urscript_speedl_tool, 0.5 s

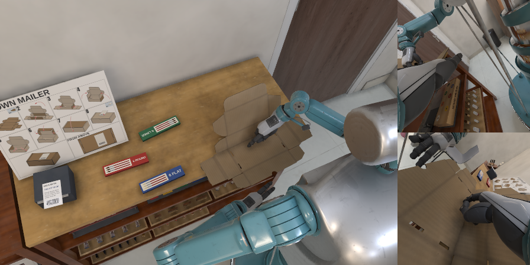R 288 1152 653, -9 99 13, -90 -2 -44, 0, tips 33 78 95, 30 111 121, 5 40 64. L 250 1236 394, 19 97 18, -71 26 -66, 30, tips 56 -104 74, 27 -144 97, 5 -154 102. Base. Camera 1964, 3 87 50, 100 -3 0

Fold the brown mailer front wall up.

speedl(in_tool([-0.005, -0.001, 0.001, 0.00, 0.00, 0.00]), a=5) # right
rq_move(255) # right
set_thumb([0.000, 0.000, 0.000]) # right
set_index([-0.003, -0.003, 0.000]) # right
set_middle([0.000, 0.000, 0.000]) # right
speedl(in_tool([0.003, 0.004, 0.020, 0.00, 0.00, -0.02]), a=5) # left
rq_move(176) # left
set_thumb([0.000, 0.000, 0.000]) # left
set_index([0.000, 0.000, 0.000]) # left
set_middle([0.000, 0.000, 0.000]) # left
set_base([0.000, 0.000, 0.000])
